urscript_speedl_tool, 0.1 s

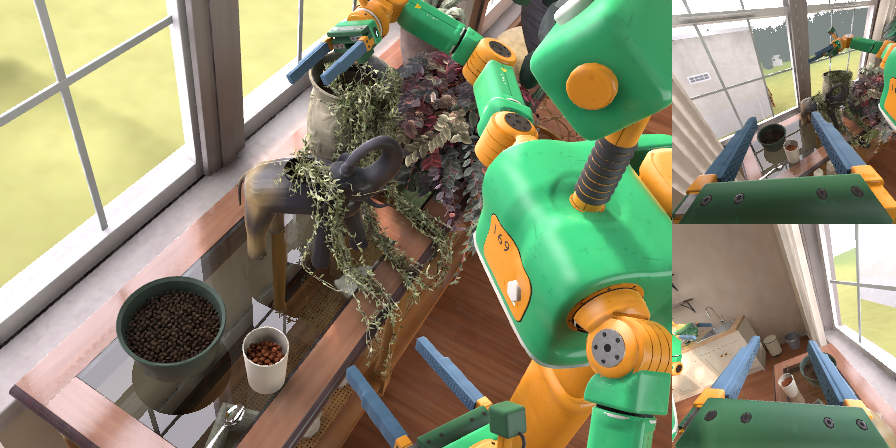R 1 608 877, -59 16 -79, -68 44 59, 70. L 102 617 367, -49 17 85, 87 8 49, 80. Camera 1089, 5 73 68, 100 -7 0

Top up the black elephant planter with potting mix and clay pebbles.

speedl(in_tool([0.067, 0.145, 0.117, -0.25, 0.24, 0.64]), a=5) # right
rq_move(32) # right
speedl(in_tool([0.000, -0.002, 0.003, 0.00, 0.00, 0.00]), a=5) # left
rq_move(0) # left
